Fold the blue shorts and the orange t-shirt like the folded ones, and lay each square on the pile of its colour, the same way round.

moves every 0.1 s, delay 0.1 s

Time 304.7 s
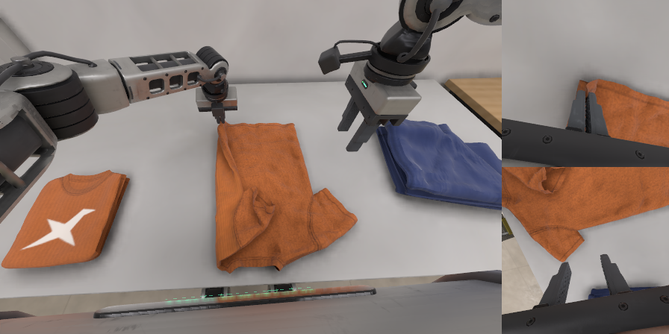C554 R550569313499600499498501600045e612500278 L478606371493596527599505510003e436538302 E496555

L509498501502500506500
L509500501502500506500
L509502501502500506500
L509503501503500506500
L509504500503500506500
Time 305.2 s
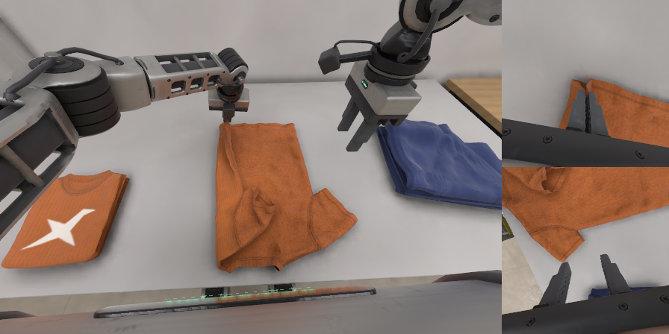C554 R550569313499600499498501600045e612500278 L482606371483594530598515511003e443537303 E496555

L508504500502500506500
L508505501502499505500
L507506501502499505500
L506506500502500504500
L504504500502500503500
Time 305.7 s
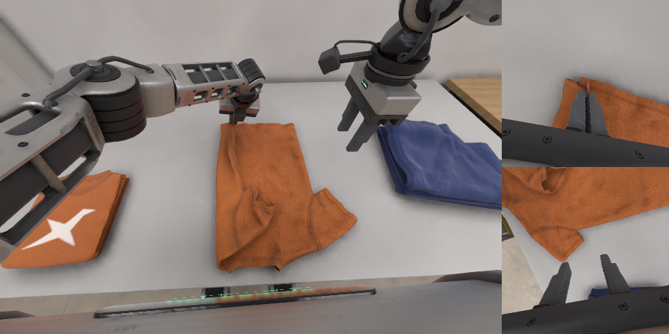C554 R550569313499600499498501600045e612500278 L487609371473590535596524512003e454540302 E496555

L502503501501500502500
hold
hold
hold
L501501500500499502500
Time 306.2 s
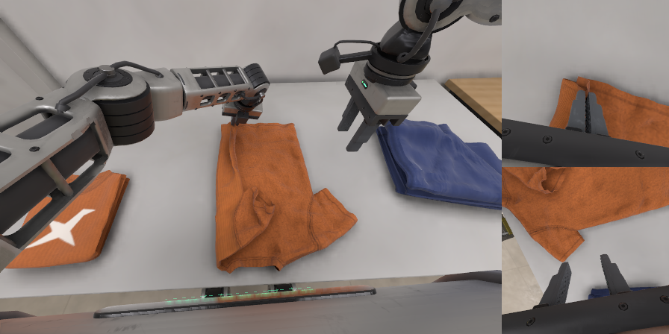C554 R550569313499600499498501600045e612500278 L488610371471589535596526513003e456540302 E496555

L503502500501498504500
L506504500502498505500
L507504500502498506500
L507505500502498506500
L507504500502498506500
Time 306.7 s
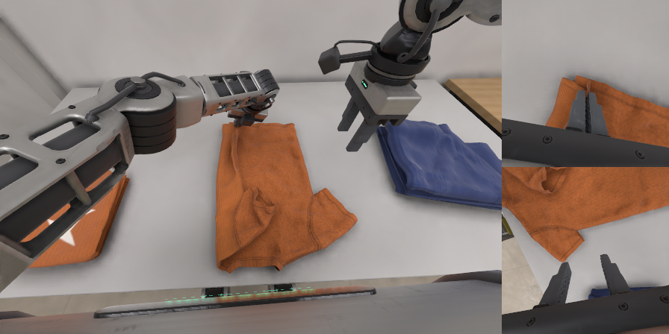C554 R550569313499600499498501600045e612500278 L490612372462585536592534517003e467544299 E496555

L505502501502498505500
L503501500
L500501499500499501500
hold
hold
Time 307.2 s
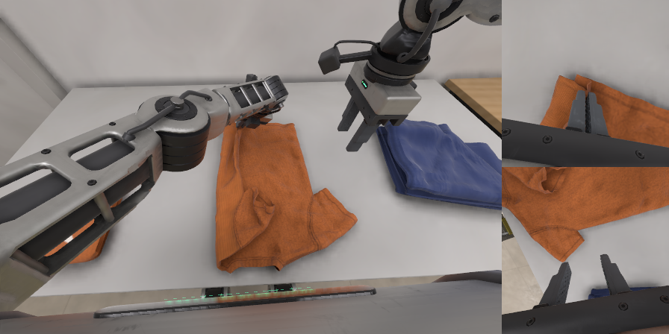C554 R550569313499600499498501600045e612500278 L492612371457583537590538520003e476546295 E496555

L500500500500500500515
hold
hold
hold
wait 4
R500501500500501499500 L501500500500501499500
